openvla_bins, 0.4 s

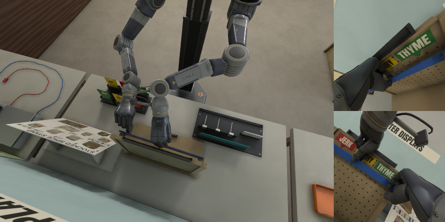R -167 84 690, -5 96 27, -4 27 -96, 5, tips 15 32 125, 16 61 125, 6 44 75, -10 40 66, -21 39 60. L -29 138 649, 11 65 75, 8 -76 65, 0, tips 7 -40 124, 17 -52 126, 6 -45 62, -10 -43 56, -22 -42 51. Base. Camera 874, 0 -44 -90

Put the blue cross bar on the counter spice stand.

129 129 133 128 128 128 14 128 128 128 128 128 128 128 128 128 128 128 128 128 128 128 127 130 133 127 130 126 0 128 128 128 128 128 128 128 128 128 128 128 128 128 128 128 128 128 128
